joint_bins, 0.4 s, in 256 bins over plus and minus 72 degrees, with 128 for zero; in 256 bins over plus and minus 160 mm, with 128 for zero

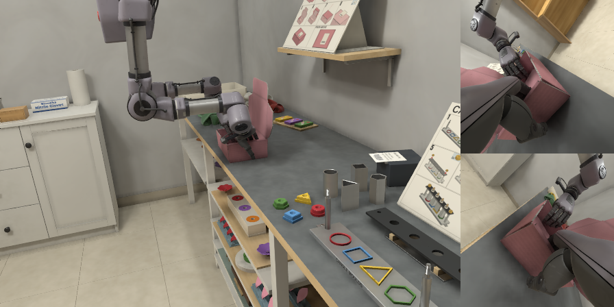R joints -11 -5 100 41 -72 -106, 372 -119 824, 39 9 -92, -1 100 10, 28, tips 15 26 125, 22 69 126, 5 68 125, -13 69 122, -33 70 109. L joints -13 -7 103 37 -75 -103, 353 110 828, 34 -8 -94, 0 100 -9, 27, tips 15 -26 124, 22 -69 125, 5 -68 126, -13 -68 121, -33 -69 109. Torso joints 598. Base. Camera 49 -1466 1318, 17 93 -33, 98 -21 -8

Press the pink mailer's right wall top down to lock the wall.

117 127 131 141 156 96 73 128 128 128 128 128 128 128 128 128 128 128 128 128 128 128 137 130 121 128 116 139 73 128 128 128 128 128 128 128 128 128 128 128 128 128 128 128 128 128 128 128
